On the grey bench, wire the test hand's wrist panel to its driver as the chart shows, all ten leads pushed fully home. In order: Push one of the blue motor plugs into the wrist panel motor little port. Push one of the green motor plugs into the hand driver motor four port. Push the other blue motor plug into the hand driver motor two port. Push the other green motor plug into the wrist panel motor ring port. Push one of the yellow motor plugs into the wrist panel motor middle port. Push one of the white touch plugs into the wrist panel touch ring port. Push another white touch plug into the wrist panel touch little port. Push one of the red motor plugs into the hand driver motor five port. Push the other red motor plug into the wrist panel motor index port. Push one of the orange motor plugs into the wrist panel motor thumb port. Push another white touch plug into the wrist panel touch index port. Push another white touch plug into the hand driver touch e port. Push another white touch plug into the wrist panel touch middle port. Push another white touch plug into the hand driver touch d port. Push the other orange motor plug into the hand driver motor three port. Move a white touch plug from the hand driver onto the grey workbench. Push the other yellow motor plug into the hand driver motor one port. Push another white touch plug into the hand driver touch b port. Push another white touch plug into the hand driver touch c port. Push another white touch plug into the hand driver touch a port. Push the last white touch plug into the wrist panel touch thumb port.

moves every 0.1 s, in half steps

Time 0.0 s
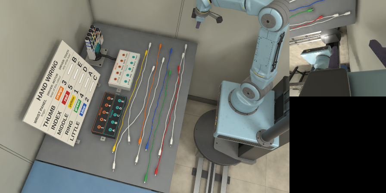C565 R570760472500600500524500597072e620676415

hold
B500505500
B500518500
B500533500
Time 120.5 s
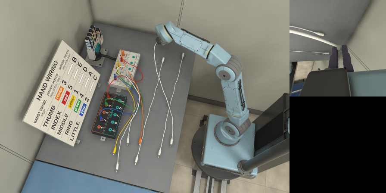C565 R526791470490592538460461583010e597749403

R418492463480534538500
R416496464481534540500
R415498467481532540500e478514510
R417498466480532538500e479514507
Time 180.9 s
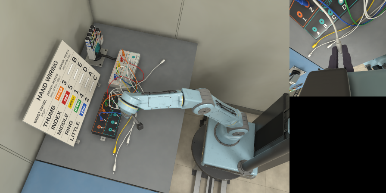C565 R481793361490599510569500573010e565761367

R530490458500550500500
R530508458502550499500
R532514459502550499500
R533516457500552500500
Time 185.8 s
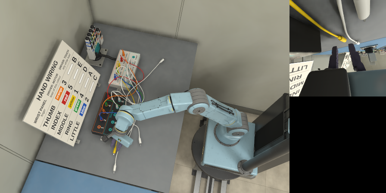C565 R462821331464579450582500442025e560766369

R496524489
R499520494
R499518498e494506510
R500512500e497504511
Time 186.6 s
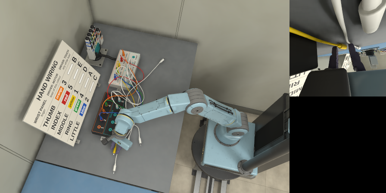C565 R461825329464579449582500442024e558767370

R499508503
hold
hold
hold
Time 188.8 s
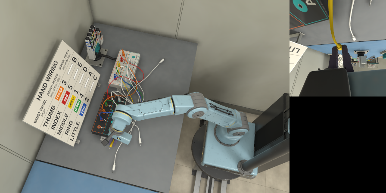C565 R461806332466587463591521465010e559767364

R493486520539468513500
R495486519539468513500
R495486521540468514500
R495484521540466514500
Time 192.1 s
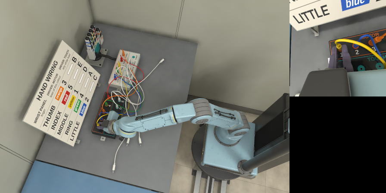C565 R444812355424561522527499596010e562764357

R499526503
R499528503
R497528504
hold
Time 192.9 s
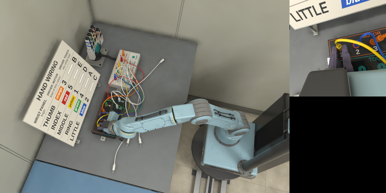C565 R444814355424561522527499596010e562765356

hold
hold
R501498502500500500510
R501498502500500500509
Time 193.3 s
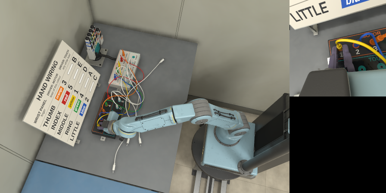C565 R444814355424562522527499596016e562765357

hold
hold
R500498500
R501498497
R511488494
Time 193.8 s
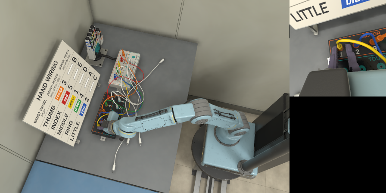C565 R444813355425562522527499596019e562765357

R524474489
R539462488494504494500
R550464486482512485500
R551470488473516476500
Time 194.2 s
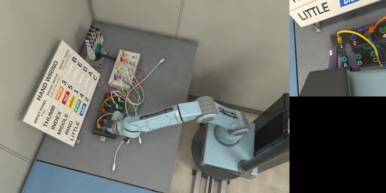C565 R450807353427565522530501595019e568759357

R548484487467518470500
R545494491464520467500
R544498494461522467500
R543500495461522467500
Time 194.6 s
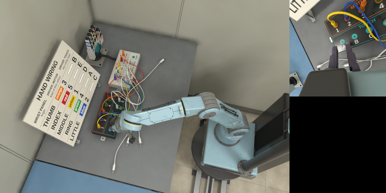C565 R462804351448585511548518586019e569758362

R543502495463520466500
R541502496463520466500
R541502496463520466500
R541502496463520466500e489508534
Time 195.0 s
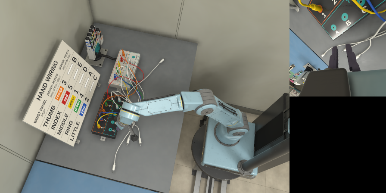C565 R470804350468595495564526572019e567759366

R540502498461522467500e493506536
R538504499462522468500e495506532
R541506496461520467500
R539506497461520467500
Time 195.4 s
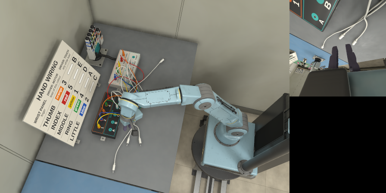C565 R479804349488595472581526553019e566760373

R537504498463520466500
R539506497463520466500
R539506497461522467500
R536512499464522467500
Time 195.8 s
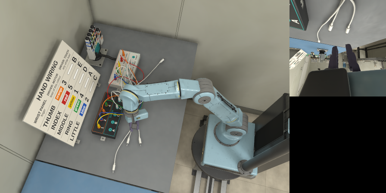C565 R488805348505582443594515530019e568760380

R530526500465520469500
R520538498469516474500
R509544500478512480500
R503536501487506489500
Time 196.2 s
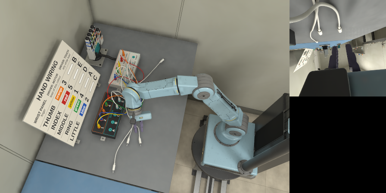C565 R493812348510566426599502515019e568761386

hold
R500504500
R500500500500500500500
hold
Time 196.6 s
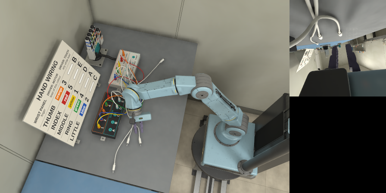C565 R493815348511564424599500515019e567762386

hold
R502512487
R506524474
R507528467500498500500
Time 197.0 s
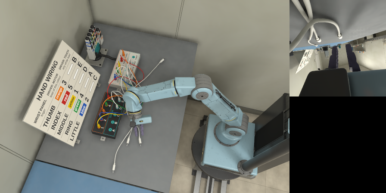C565 R493817345511564424599500515019e567762385

R506528469
R504526477
R504524486
R502522495
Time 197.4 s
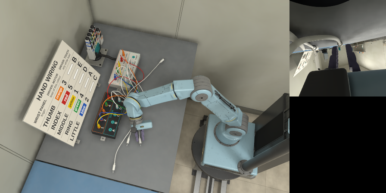C565 R495824340512564424599500515019e566762383

R501518497
R500512500
hold
hold
R498502501500500500481
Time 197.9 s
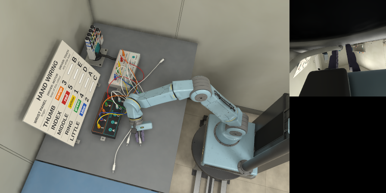C565 R495825340512564424599500515019e565763383

hold
hold
hold
R500502500
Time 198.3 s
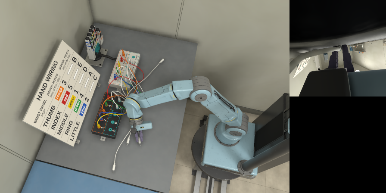C565 R495825340512564424599500515011e565763384

hold
hold
hold
R500478500506494506500
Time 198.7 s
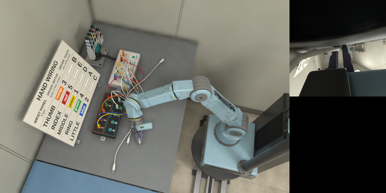C565 R495825340512565425599500516010e565763384

R498450501511490512500
R489430506519482522500
R476426515525476529500
R469430519530472534500
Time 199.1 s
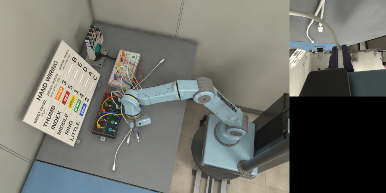C565 R491810342510577438594514532010e567760380

R466438521530472534500
R462444523530472534500
R462444523531472535500
R462444523531472535500
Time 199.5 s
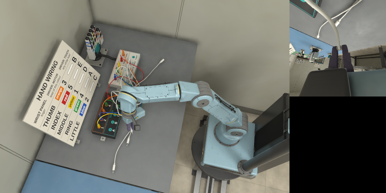C565 R483798347499591458579526556010e565762376

R464450522531472535500
R462460523531472535500
R465470524530472534500
R463482525530472534500
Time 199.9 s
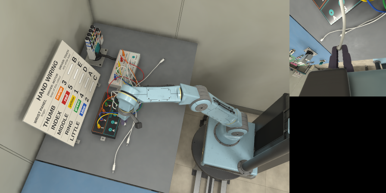C565 R475789352482596478556528578010e563763372

R463492525531472535500
R462498523531472535500
R462500523529472536500
R463500525529470536500
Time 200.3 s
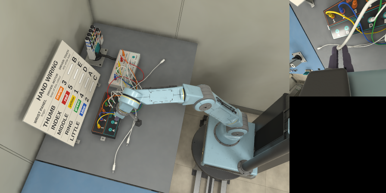C565 R468789357463593492534522591010e566760371

R463504525531472535500
R468524520530474534500
R475548516527474533500
R487564509521480525500
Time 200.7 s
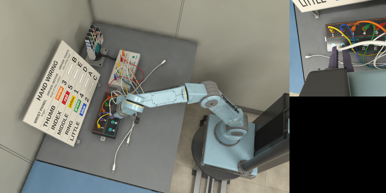C565 R461794362442582501510506599010e572756373

R496574502513488516500
R500566500505494509500
R502548499502496504500
R503524501
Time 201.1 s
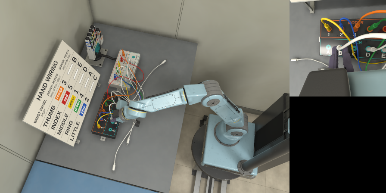C565 R461808362436577502503500600010e574755374

hold
hold
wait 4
R499504498
R499508498503500501500
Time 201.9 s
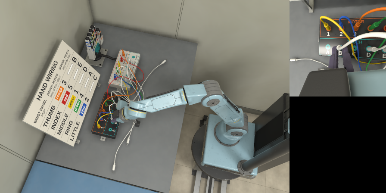C565 R461808362436577502503500600010e574755374

R499512498
R500510500
R501508502
R500506500
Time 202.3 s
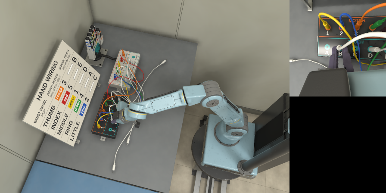C565 R461810362436576503503499600010e573755373

R500508500
R500508500
R500508500
hold
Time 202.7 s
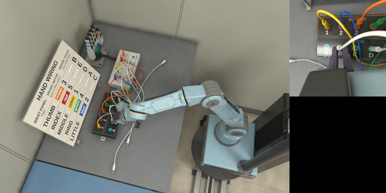C565 R461812362436577503503499600010e573755373

hold
hold
R497512499e495504507
R497520499
